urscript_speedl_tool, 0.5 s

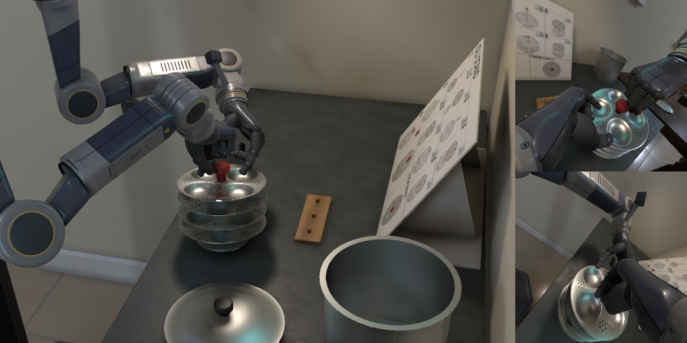R -114 734 1105, 0 100 0, 28 0 96, 0, tips 8 50 116, 20 37 113, 6 45 63, -10 43 56, -22 42 51. L -78 756 1168, -43 50 -75, -87 0 49, 35, tips 14 -13 125, 14 -84 125, 6 -44 74, -10 -41 66, -21 -39 60. Base. Camera 884, -1 55 83, 100 3 0

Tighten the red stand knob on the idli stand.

speedl(in_tool([0.000, 0.000, 0.000, 0.00, -0.01, -0.04]), a=5) # right
rq_move(240) # right
set_thumb([0.007, -0.061, 0.023]) # right
set_index([-0.008, 0.039, 0.027]) # right
set_middle([0.000, -0.002, 0.023]) # right
set_ring([0.000, -0.004, 0.021]) # right
set_little([0.001, -0.006, 0.018]) # right
speedl(in_tool([0.000, 0.001, 0.000, 0.00, 0.00, 0.00]), a=5) # left
rq_move(172) # left
set_thumb([0.001, 0.002, -0.001]) # left
set_index([0.002, 0.006, 0.000]) # left
set_middle([0.000, 0.000, 0.000]) # left
set_ring([0.000, 0.000, 0.000]) # left
set_little([0.000, 0.000, 0.000]) # left
set_base([0.000, 0.000, 0.000])
